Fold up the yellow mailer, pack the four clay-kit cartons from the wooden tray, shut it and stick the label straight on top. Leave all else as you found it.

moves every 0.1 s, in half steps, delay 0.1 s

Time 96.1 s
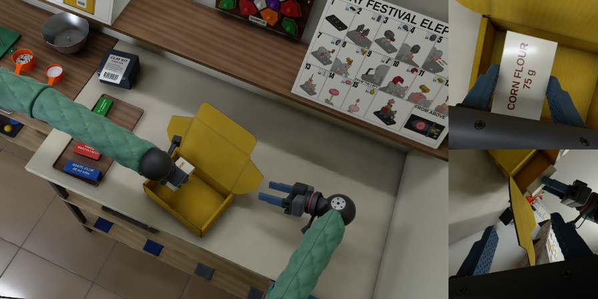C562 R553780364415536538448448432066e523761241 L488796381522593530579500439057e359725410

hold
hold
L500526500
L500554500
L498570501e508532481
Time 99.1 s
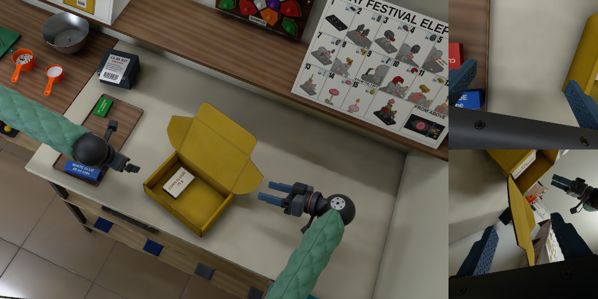C562 R553780364415536538448448432066e523761241 L441797392519593533587499450110e313720414

L349520497500474500500e383488474
L359520498500476500500e389482472
L410512497500486500500
L467504499
hold
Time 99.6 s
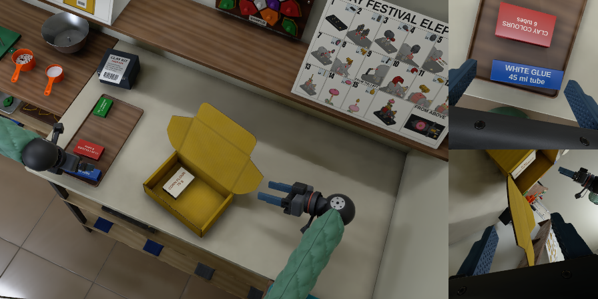C562 R552779364415536538448448432066e523761241 L406802391513593536595499468110e283716407

hold
L500496498
hold
hold
L497496497
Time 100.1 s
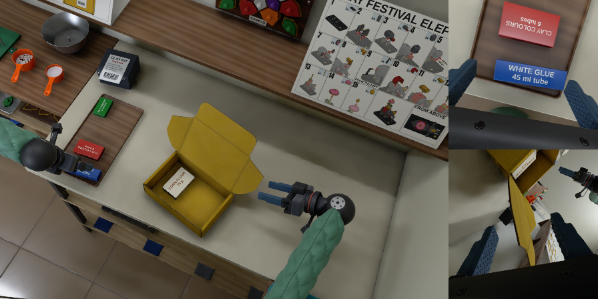C562 R552780364415536538448448432066e523761241 L406802391512593536595500468110e283716407

hold
L500496500
hold
hold
L508514527
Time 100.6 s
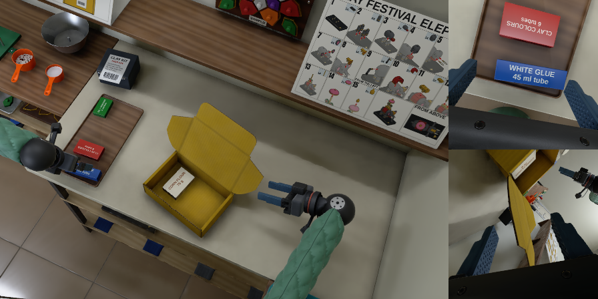C562 R552780364415536538448448432066e523761241 L406802391512593536595500468110e283716407

L518530556
L523538569
L522538563e531506509
L518540554
L513540542
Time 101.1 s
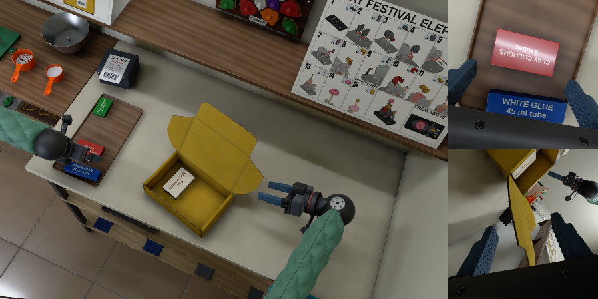C562 R552780364415536538448448432066e523761241 L410811405512593535595500468110e287717409

L507532522
L502520509500500500473
L500508502
hold
L500498498
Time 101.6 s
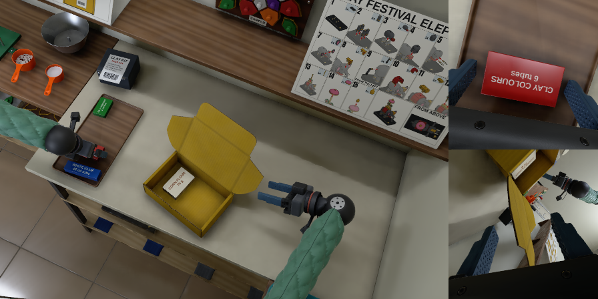C562 R552780364415536538448448432066e523761241 L412817410512593535595500468107e289719408

hold
hold
L499494498
L497482495
L495464486
L481444448e491486502
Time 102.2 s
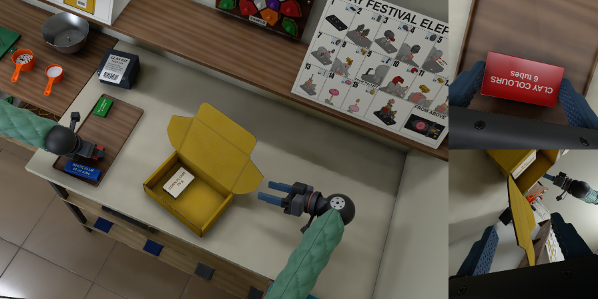C562 R552780364415536538448448432066e523761241 L412816410512593535595500468089e289719408

L470432409e485486501
L473430395502502500500e492492500
L491440407500504500500
L526452434500508500500
L562466463500512502500
